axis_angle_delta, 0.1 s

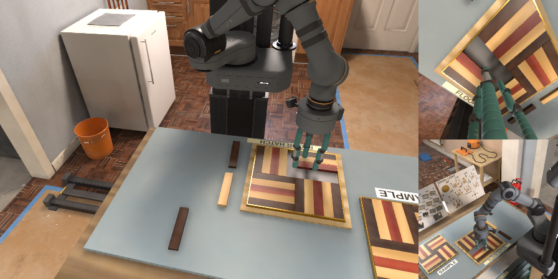R 385 252 46, 0 -1 -100, 100 -4 0, 50. Base. Camera 1062 116 667, -75 -17 -64, -19 98 -4

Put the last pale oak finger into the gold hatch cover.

position: 0.6 -1.1 1.4; rotation: 0.00 0.00 -1.00 4.0
base: 0.0 0.0 0.0
